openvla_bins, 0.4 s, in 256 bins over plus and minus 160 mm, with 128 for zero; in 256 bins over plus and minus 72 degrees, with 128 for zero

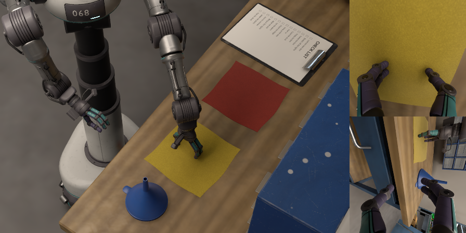R -206 29 1648, 72 69 13, 42 -28 -86, 42, tips 0 -27 96, 8 26 96, -8 26 96. L 36 91 1657, 5 62 78, -78 -46 41, 57, tips 0 34 96, 8 -35 97, -8 -35 97. Camera 2312, 1 -58 -81

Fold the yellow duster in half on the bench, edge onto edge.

128 128 128 128 128 128 127 128 128 128 128 128 128 128 128 128 86 115 138 131 122 127 189 128 129 128 128 128 128 128 128 128
